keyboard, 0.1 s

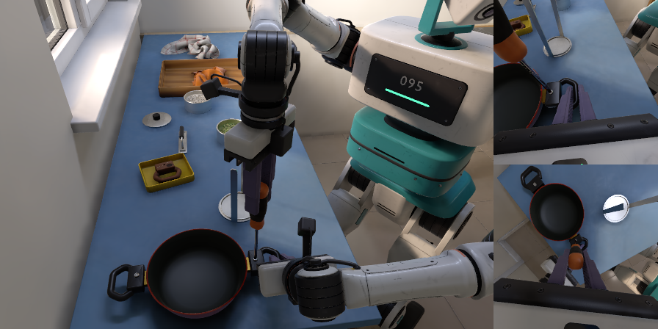R 28 431 438, 0 100 0, 56 0 83, 28. L 79 616 445, -12 71 70, 99 -1 17, 13. Base. Camera 660, 1 63 78, 100 -2 0

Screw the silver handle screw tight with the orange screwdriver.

R> r2 e2 x10 L> x12
